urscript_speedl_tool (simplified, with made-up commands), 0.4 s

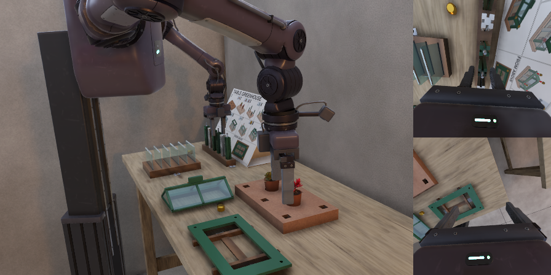R 131 309 723, 0 100 0, 0 0 -100, 110. L 23 430 1635, 0 100 0, 93 0 36, 36. Base. Camera 1391, -2 27 96, 100 7 0

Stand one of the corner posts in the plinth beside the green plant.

right: speedl(in_tool([0.000, 0.000, 0.000, 0.00, 0.00, 0.00]), a=5)
right: rq_move(0)
left: speedl(in_tool([-0.002, 0.001, 0.054, 0.00, 0.00, 0.00]), a=5)
left: rq_move(171)
set_base([0.000, 0.000, 0.000])
